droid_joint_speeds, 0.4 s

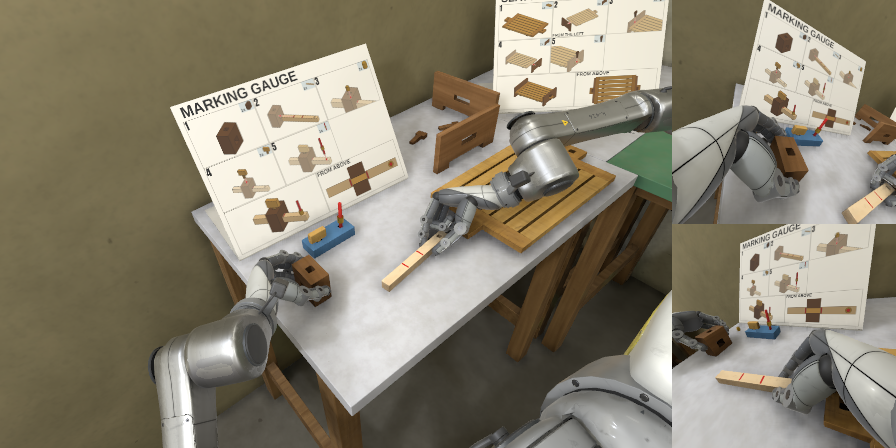R joints 60 62 -61 127 -126 40 -87, 482 -12 15, -14 69 -71, 98 20 0, 3, tips 16 36 134, 17 65 136, 7 47 72, -11 45 63. L joints 7 49 5 119 -101 57 -133, 522 219 40, 8 -84 -54, -100 -10 0, 53, tips 13 -16 134, 26 -85 135, 7 -86 135, -11 -86 131. Torso joints 533. Camera 75 395 584, 66 -34 -67, -52 -85 -8

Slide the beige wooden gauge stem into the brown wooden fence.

[0.08, 0.01, -0.01, 0.01, 0.04, 0.02, 0.05, 1.00, 0.000, 0.000, 0.000, 0.000, 0.000, 0.000, 0.000, 0.002, -0.007, 0.000, 0.002, -0.005, -0.01, -0.01, 0.00, 0.00, 0.00, -0.01, -0.02, 0.63, 0.000, 0.000, 0.000, 0.000, 0.000, 0.000, 0.000, 0.000, 0.000, 0.000, 0.000, 0.000, 0.000]
